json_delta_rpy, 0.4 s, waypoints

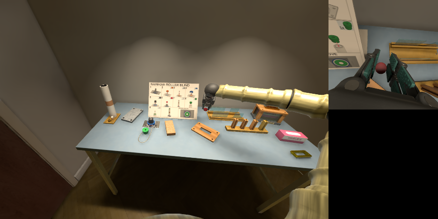R 804 -492 138, 47 -29 -83, -53 -85 -1, 28. Head -11 34. Camera 137 -19 608, 81 -16 -56, -19 -98 0

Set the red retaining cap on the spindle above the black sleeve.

{"arm": {"position": {"x": -37.8, "y": 159.6, "z": -1.1}, "rotation": {"roll": 0.4, "pitch": 0.4, "yaw": 9.0}, "grip": 0.18}}
